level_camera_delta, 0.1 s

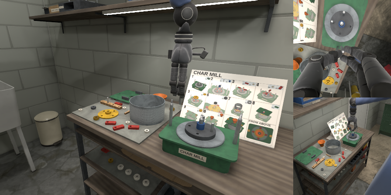R 127 195 592, 0 100 0, -37 0 -93, 0, tips 0 -10 176, 15 13 178, -15 4 176. Base. Camera 433, 0 35 94, 100 -1 0

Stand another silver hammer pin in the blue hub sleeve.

R527531472497489498500t500506497i500491496m500499499 B500500500
